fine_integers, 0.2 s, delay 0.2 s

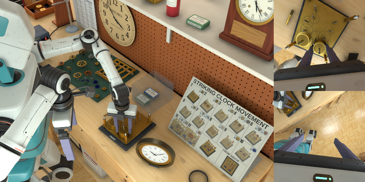R 302 -265 412, 0 0 -100, 0 -100 0, 128. L 475 31 57, 0 0 -100, 97 -26 0, 51. Base. Camera 465 -866 1199, 6 71 -70, 100 -10 -1
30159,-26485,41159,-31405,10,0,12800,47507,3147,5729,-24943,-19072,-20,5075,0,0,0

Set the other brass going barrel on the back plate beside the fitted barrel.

30147,-26504,41157,-31404,10,-2,12800,47531,3139,5455,-24948,-19077,-8,6575,-7,-1,1
